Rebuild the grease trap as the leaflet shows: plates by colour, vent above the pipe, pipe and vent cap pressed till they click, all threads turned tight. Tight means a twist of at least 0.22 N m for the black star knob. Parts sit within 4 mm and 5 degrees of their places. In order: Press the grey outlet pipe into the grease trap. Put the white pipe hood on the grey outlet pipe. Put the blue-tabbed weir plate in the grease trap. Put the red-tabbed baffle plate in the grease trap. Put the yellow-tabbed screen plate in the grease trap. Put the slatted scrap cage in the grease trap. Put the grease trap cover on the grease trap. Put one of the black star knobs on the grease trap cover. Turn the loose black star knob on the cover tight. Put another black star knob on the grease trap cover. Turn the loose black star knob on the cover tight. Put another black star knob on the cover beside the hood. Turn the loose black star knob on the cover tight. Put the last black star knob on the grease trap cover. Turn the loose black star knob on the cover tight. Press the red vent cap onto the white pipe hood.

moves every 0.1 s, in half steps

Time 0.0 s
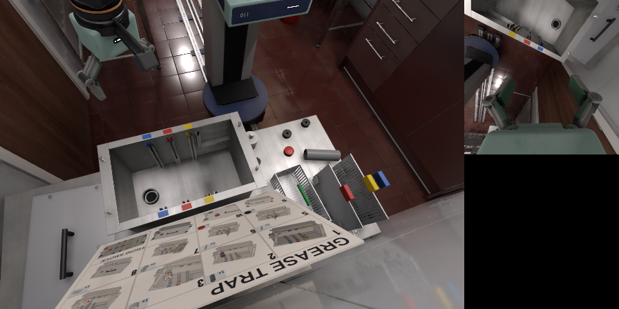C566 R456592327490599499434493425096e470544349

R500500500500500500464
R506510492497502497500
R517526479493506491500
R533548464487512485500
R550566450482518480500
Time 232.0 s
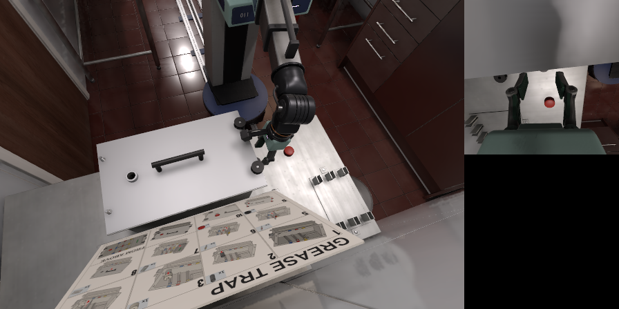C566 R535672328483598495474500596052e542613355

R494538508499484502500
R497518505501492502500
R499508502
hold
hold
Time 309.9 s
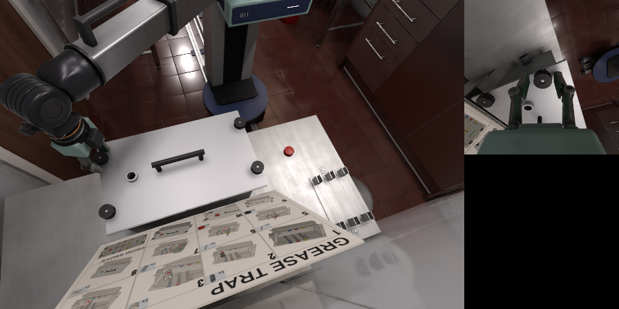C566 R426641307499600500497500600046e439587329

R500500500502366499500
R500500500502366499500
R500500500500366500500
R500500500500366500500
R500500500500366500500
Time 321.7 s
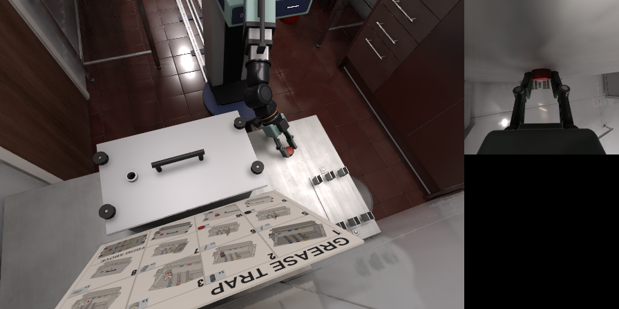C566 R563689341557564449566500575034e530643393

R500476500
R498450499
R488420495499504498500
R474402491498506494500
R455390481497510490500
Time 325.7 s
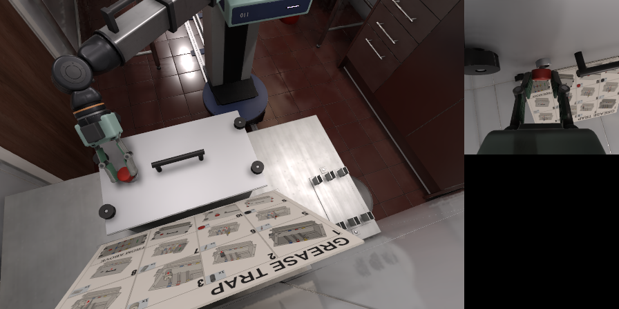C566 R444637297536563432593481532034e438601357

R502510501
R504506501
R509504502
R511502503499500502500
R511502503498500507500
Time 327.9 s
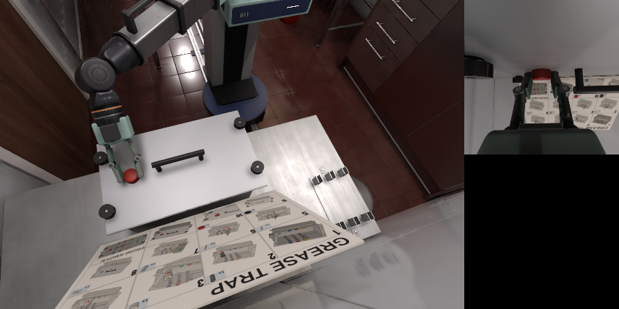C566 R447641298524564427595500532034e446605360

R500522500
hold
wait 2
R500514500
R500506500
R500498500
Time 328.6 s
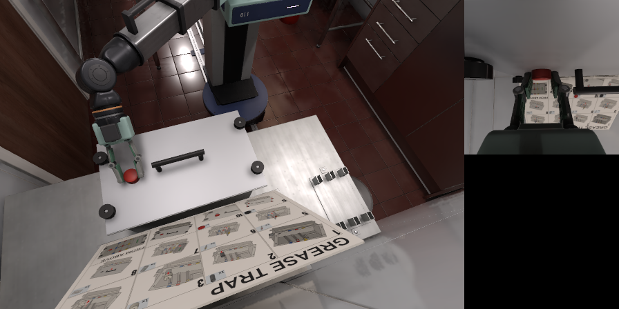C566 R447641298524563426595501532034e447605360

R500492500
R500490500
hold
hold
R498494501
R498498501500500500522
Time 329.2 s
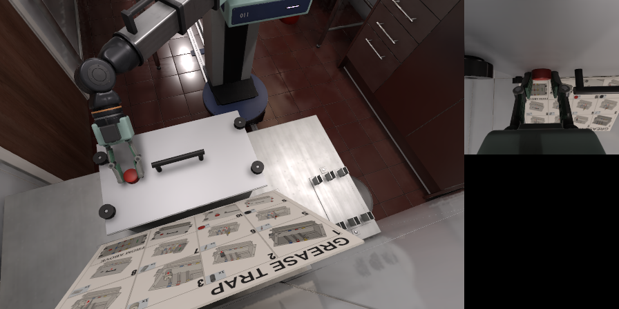C566 R447641298524565428595500532034e447604360

R498500501
hold
hold
hold
hold
R501498502
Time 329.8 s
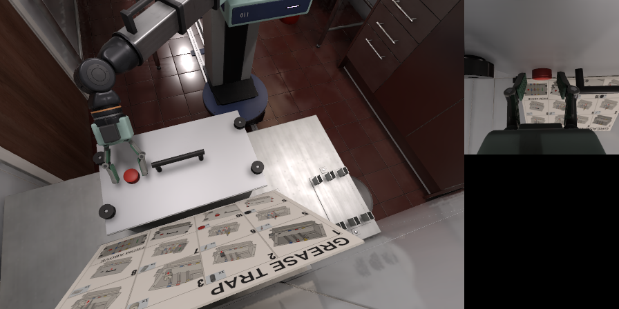C566 R447641298524565428595500532056e446604360

R500480506
R498458515
R500432529
R505414546
R516408562
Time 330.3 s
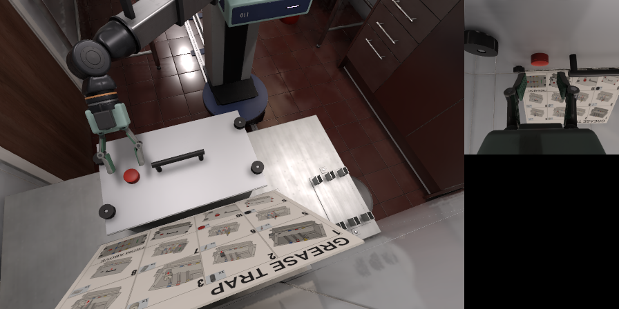C566 R447631302524565428595500532056e447595364

R524412570500500500540
R526430561
R520450548
R513472530
R506484515
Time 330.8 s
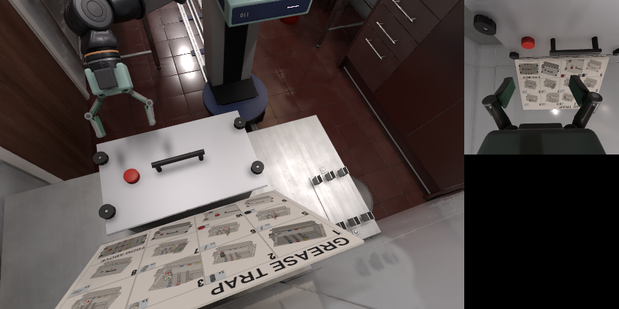C566 R451616314524565428595500532096e451583376

hold
hold
hold
hold
hold
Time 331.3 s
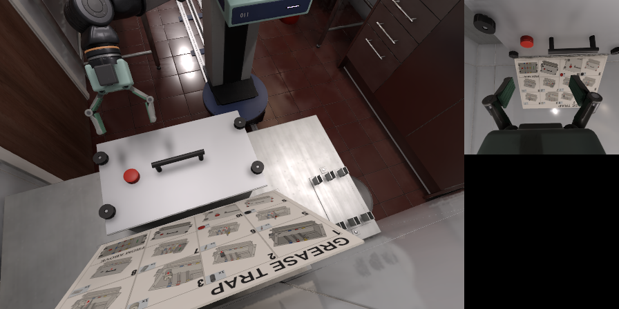C566 R451616315524565428595500532096e452583376

hold
hold
hold
hold
hold
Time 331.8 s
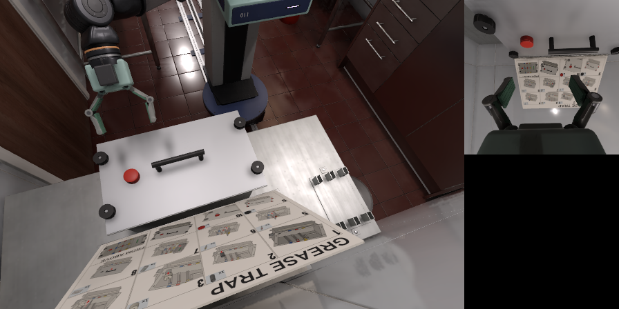C566 R451616315524565428595500532096e452583376

done
